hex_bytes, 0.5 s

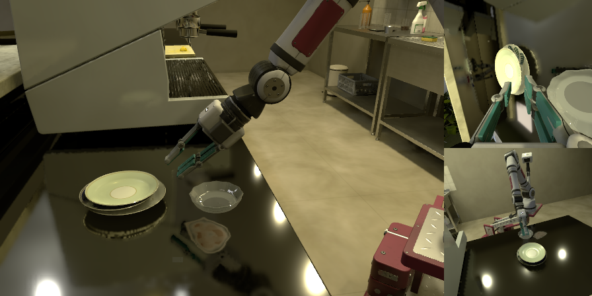R -90 323 697, -74 68 -3, 68 74 3, 25. Camera 416, 0 38 92, 100 0 0

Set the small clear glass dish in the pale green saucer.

740B733CE50A89B8B6CAA
